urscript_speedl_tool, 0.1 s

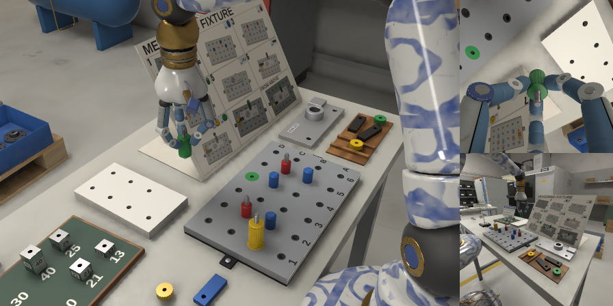R -87 457 664, -1 100 -1, -98 -1 22, 19, tips 0 -17 146, 16 9 146, -16 9 146. Base. Camera 593, 0 60 80, 100 1 0

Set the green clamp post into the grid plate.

speedl(in_tool([-0.058, -0.218, 0.008, -0.01, 0.00, -1.23]), a=5)
rq_move(247)
set_thumb([0.000, 0.000, 0.000])
set_index([0.000, 0.000, 0.000])
set_middle([0.000, 0.000, 0.000])
set_base([0.000, 0.000, 0.00])
